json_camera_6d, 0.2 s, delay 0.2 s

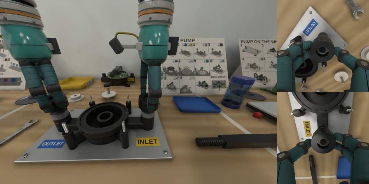R 27 16 229, -1 90 44, -3 -44 90, 42, tips 0 -30 145, 12 29 147, -12 29 147. L -207 17 227, 0 91 42, -66 -31 68, 42, tips 0 30 145, 12 -30 147, -12 -29 147. Base. Head 0 25. Camera 212, 0 -91 -42
{"right": {"position": [0.027, 0.016, 0.229], "rotation": [-1.000, 0.002, -0.027, -0.026, -0.439, 0.898], "gripper": 0.042, "thumb": [0.000, -0.030, 0.145], "index": [0.012, 0.029, 0.147], "middle": [-0.012, 0.029, 0.147]}, "left": {"position": [-0.207, 0.017, 0.227], "rotation": [-0.751, 0.278, -0.599, -0.660, -0.313, 0.683], "gripper": 0.042, "thumb": [0.000, 0.030, 0.145], "index": [0.012, -0.030, 0.147], "middle": [-0.012, -0.029, 0.147]}, "base": [0.000, 0.000, 0.000], "head": [0.000, 0.438]}

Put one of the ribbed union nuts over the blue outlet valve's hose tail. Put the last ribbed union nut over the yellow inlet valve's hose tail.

{"right": {"position": [0.027, 0.024, 0.234], "rotation": [-1.000, 0.002, -0.027, -0.025, -0.440, 0.898], "gripper": 0.027, "thumb": [0.000, -0.016, 0.141], "index": [0.012, 0.016, 0.144], "middle": [-0.012, 0.019, 0.145]}, "left": {"position": [-0.207, 0.026, 0.231], "rotation": [-0.751, 0.279, -0.599, -0.660, -0.313, 0.683], "gripper": 0.027, "thumb": [0.000, 0.017, 0.142], "index": [0.012, -0.018, 0.144], "middle": [-0.012, -0.018, 0.144]}, "base": [0.000, 0.000, 0.000], "head": [0.002, 0.437]}
